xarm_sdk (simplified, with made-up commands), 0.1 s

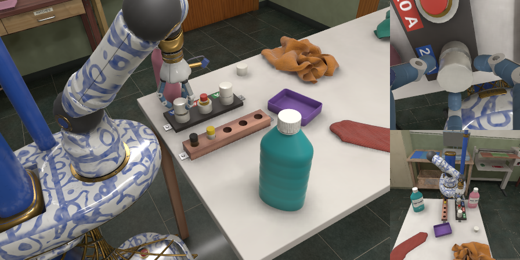R 346 92 82, -1 0 -100, -71 -70 1, 52, tips 0 -34 146, 29 17 146, -30 17 147. Base. Camera 60 -683 669, 29 70 -65, 88 -47 -11
arm.set_servo_cartesian([345.8, 91.6, 81.8, 179.7, 0.1, -45.2])
arm.set_gripper_position(312)
arm.move_thumb(0.0, -34.1, 146.3)
arm.move_index(29.3, 16.5, 146.1)
arm.move_middle(-30.0, 17.0, 146.5)
base.move(0.0, 0.0, 0.0)

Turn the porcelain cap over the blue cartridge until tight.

arm.set_servo_cartesian([345.7, 91.5, 81.6, 179.7, 0.1, -45.4])
arm.set_gripper_position(284)
arm.move_thumb(0.0, -31.2, 146.3)
arm.move_index(26.3, 15.0, 146.1)
arm.move_middle(-27.0, 15.5, 146.5)
base.move(-0.1, 0.0, 0.0)
